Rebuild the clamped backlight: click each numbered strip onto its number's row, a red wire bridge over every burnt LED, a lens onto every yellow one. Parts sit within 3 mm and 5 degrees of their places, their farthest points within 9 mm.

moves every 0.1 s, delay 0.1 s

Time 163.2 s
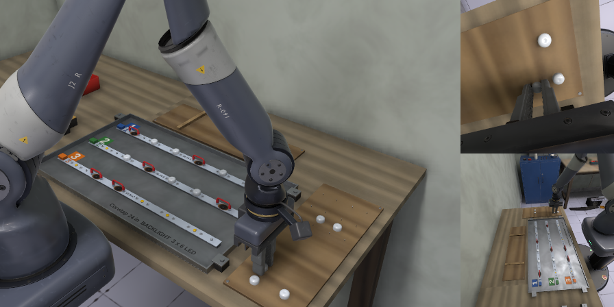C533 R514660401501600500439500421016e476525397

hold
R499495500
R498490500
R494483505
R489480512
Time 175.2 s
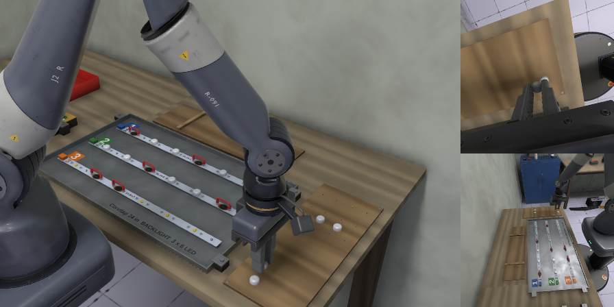C533 R511652396500600500439500421015e469520393

R464500534
R464500534
R464500535
R466501534
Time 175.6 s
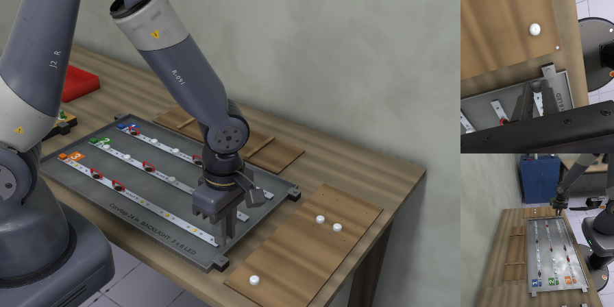C533 R495652412501600500439500421015e462516402

R470506530
R476510523
R485512514
R493511506
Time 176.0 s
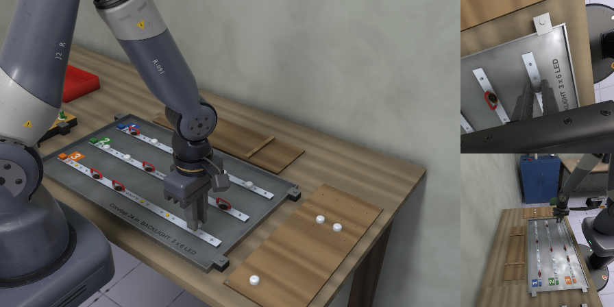C533 R483655424501600500439500421015e458515411

R497507502
hold
R500500499
hold
hold
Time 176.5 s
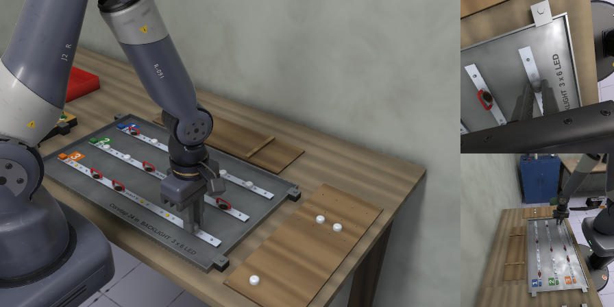C533 R482657424500600500439501421015e460517413

hold
R501500500
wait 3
R500501500
R500503500
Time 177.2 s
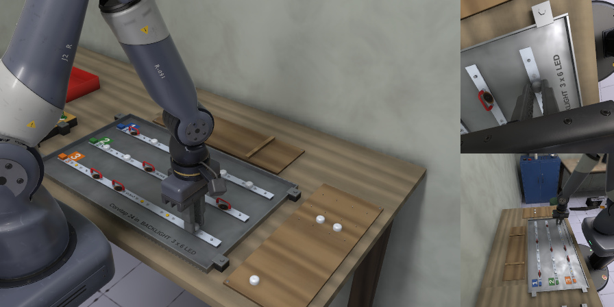C533 R483657425500600500439501421015e460517413

R499504500
R499505500
R500505500
R500505499
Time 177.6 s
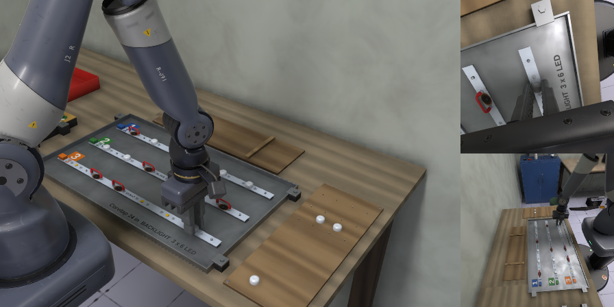C533 R482659425500600500439501421015e462519414

R500505500
hold
R500503500
R500500500
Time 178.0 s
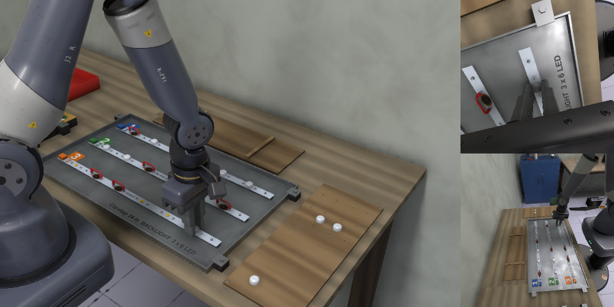C533 R483659425501600500439501421015e462519414

hold
hold
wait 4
R500500500500500500510
R500500500500500500509
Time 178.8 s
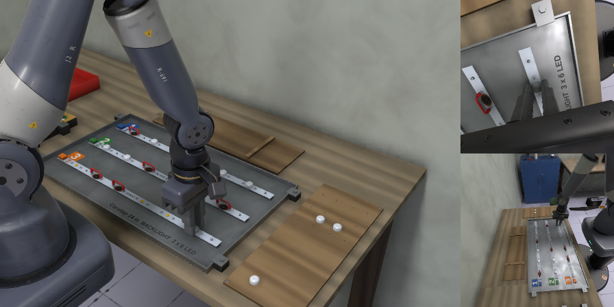C533 R483659425500600500439500421016e462519414

hold
hold
hold
R499496499
R500491499
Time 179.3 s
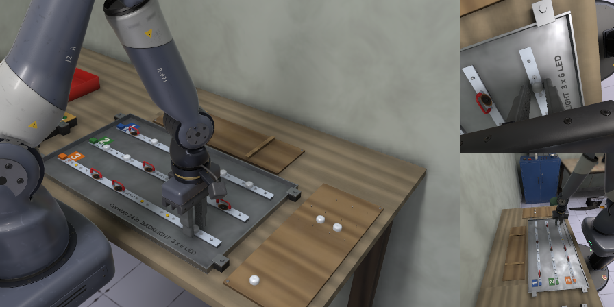C533 R483659425500600500439500421024e462519414

R505486494
R511484487
R519487478
R524493471
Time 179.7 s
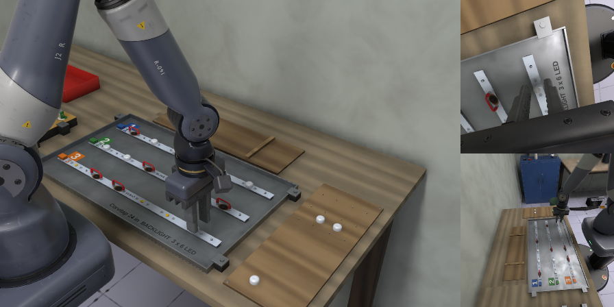C533 R486653421500600500439500421024e458515410

R527497469
R527499468
R528500468
R528500469
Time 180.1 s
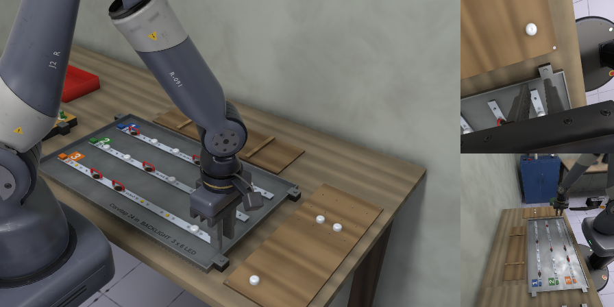C533 R496652409500600501439501421024e462516401

R526503470
R523506472
R517509481
R509510490
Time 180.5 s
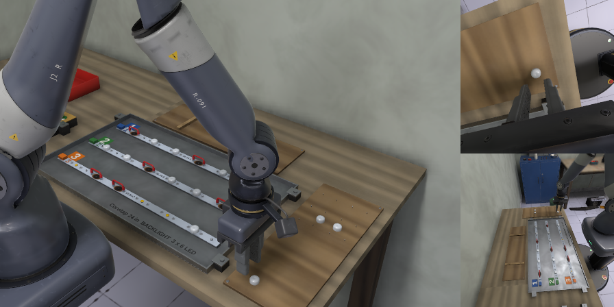C533 R508654394500600501439501421024e468519394

R503507497
hold
hold
hold
hold
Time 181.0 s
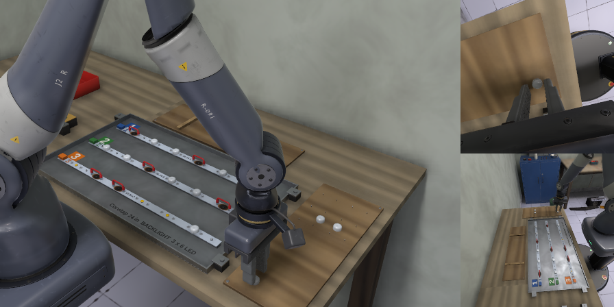C533 R510657393500600500439500421024e472522392

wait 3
R499503500
R499506500
R499507500
R500507500
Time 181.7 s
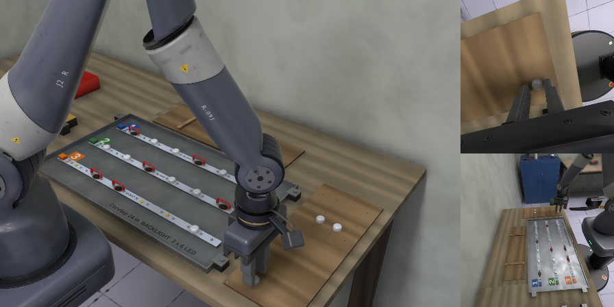C533 R510658393500600500439500421024e473522392

R500505500
R500503500
hold
hold
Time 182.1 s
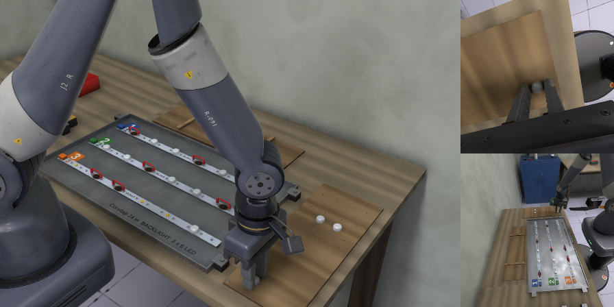C533 R510660393500600500439500421024e475524392

R499499500500500500476
hold
hold
hold
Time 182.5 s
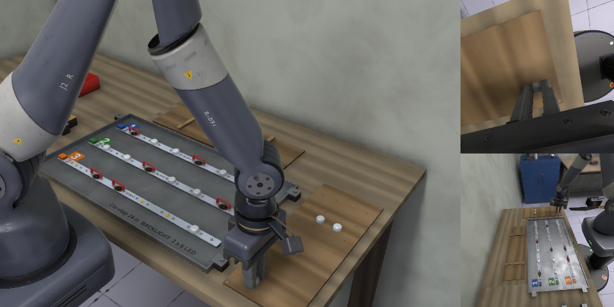C533 R509660393500600500439500421016e475524392

hold
R500496500
R499490501
R494483505
R488480511
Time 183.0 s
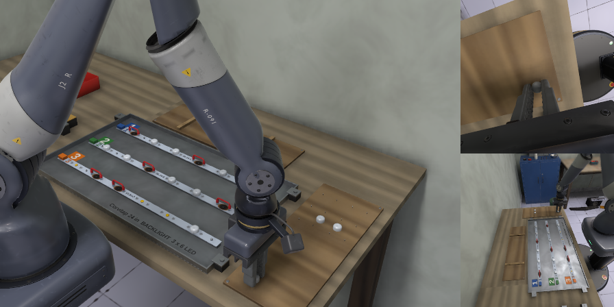C533 R509658393500600500439500421015e473523392

R477484523
R467491533
R462496538
R462499538
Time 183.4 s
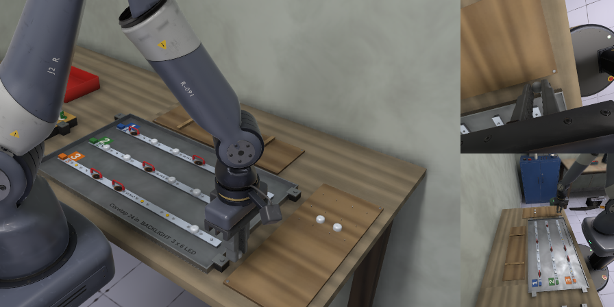C533 R502652401500600500439500421015e463516398

R462500538
R461500539
R462501538
R463502537
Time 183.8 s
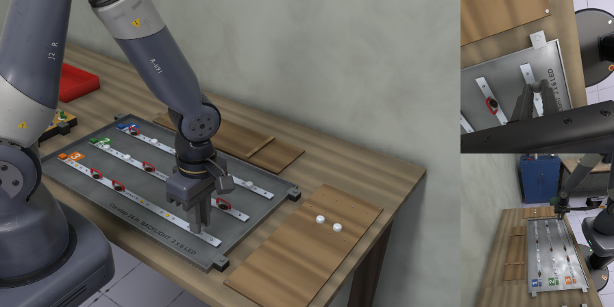C533 R486651418501600500439500421015e455513408

R467506533
R475510526
R485512515
R494512506
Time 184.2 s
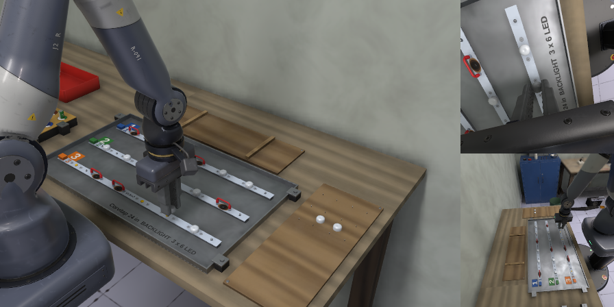C533 R471653433501600499439500421015e450514418

hold
R500502500
hold
hold
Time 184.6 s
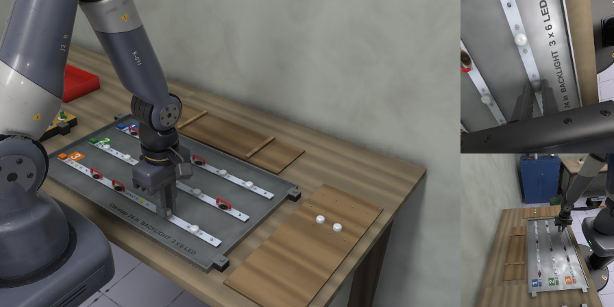C533 R468657436500600500439500421015e452516422

hold
hold
hold
R501500500
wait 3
R499501499
R499503500
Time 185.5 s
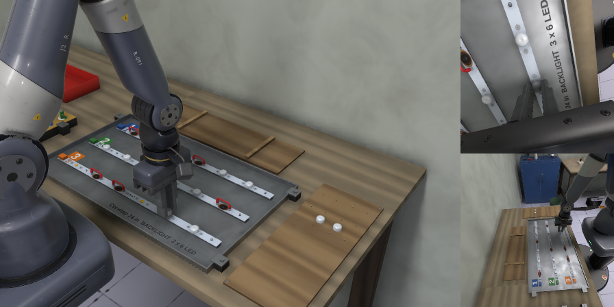C533 R469657436500600500439500421015e452516422

R500504500
R500504500
R500505499
R500505499
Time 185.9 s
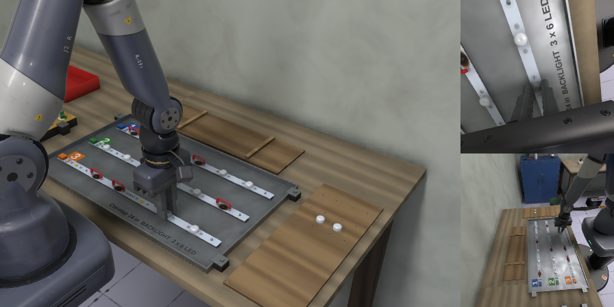C533 R468659436501600500439500421015e454517423

R500505500
hold
R500503500
R500500499
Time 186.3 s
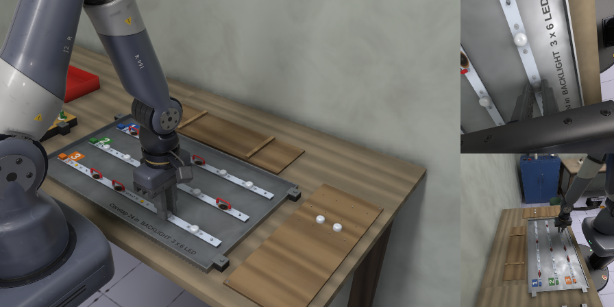C533 R468659436501600500439500421015e454518424

hold
hold
hold
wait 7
R500500499500500500510
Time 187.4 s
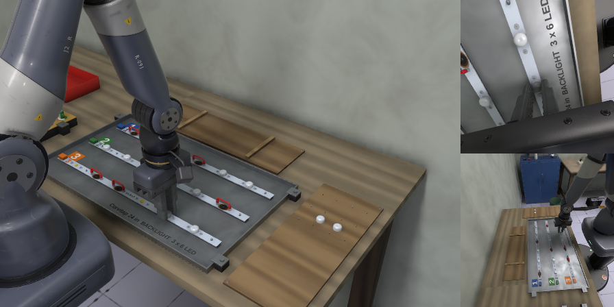C533 R468659436500600500439500421015e454518423

R500500499500500500508
hold
hold
R500499500
R500497500
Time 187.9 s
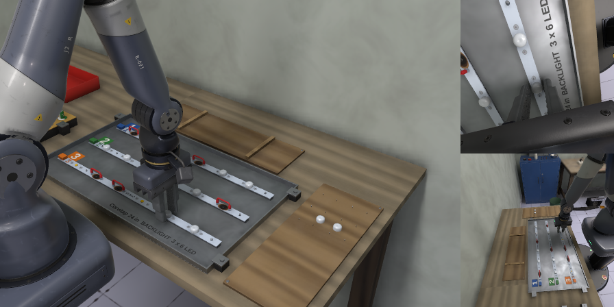C533 R468659436500600500439500421023e454518423

R500493500
R506488499500499500500
R515484498500497500500
R529486496500495500500
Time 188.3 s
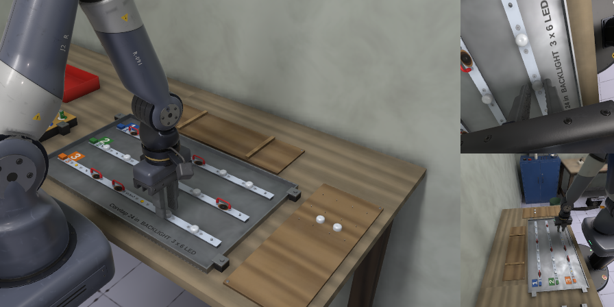C533 R469656436501600500439500420023e452516421

R543492495500494500500
R551497494500493500500
R553499494500492500500
R553499494499492500500
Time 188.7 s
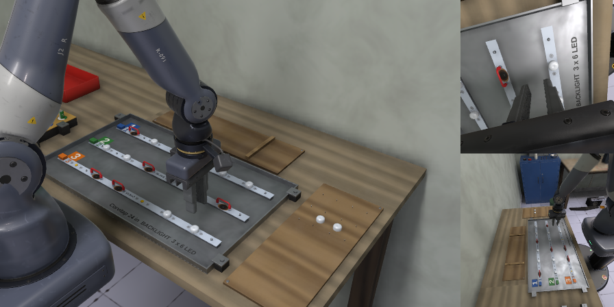C533 R486652434500600501447500415023e456516415

R553500494499493499500
R552500494500493499500
R553499494500493499500
R553499494500493499500
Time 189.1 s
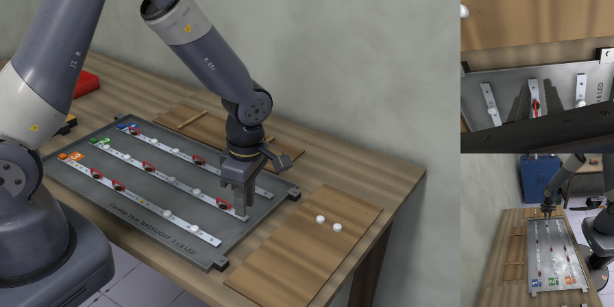C533 R509652431500600500457500410023e467522413

R552500494500493500500
R553500494500492500500
R553499495500492499500
R548501495500493499500
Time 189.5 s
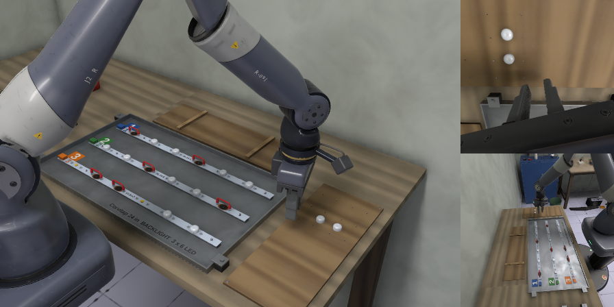C533 R530652429499600500466500406023e479530411

R540505495500494499500
R527508497500495499500
R515510498500497499500
R506507499
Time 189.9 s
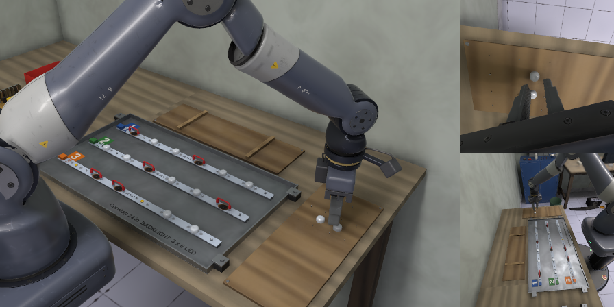C533 R549654426500600500476500403023e488540410

hold
hold
hold
R499500500
hold
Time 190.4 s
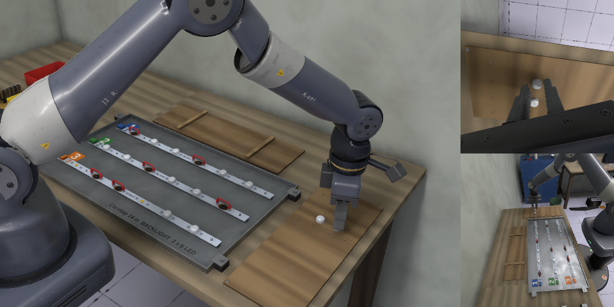C533 R552657426500600500477500403023e489542410

R498500500
hold
R499499500500499500500
hold
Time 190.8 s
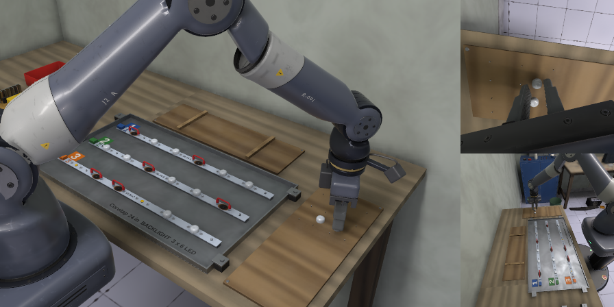C533 R552657426500600500477500403023e489542410

R499499500500500500500
R499500499
R499503499
R499506499
R500507500
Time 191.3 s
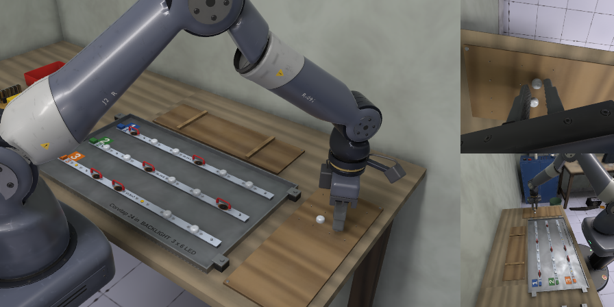C533 R552657426500600500478500403023e489542410

R500506500
R499504500
R499502500
hold
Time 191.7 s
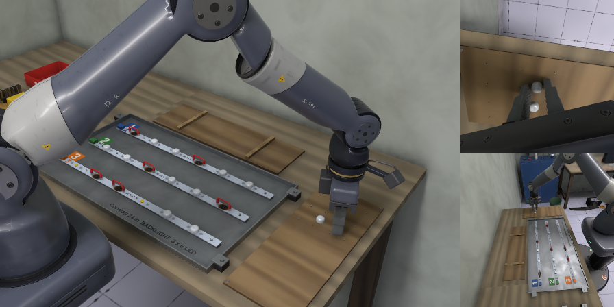C533 R552660426500600500478500403023e490544410

hold
R499499499500500500476
hold
hold
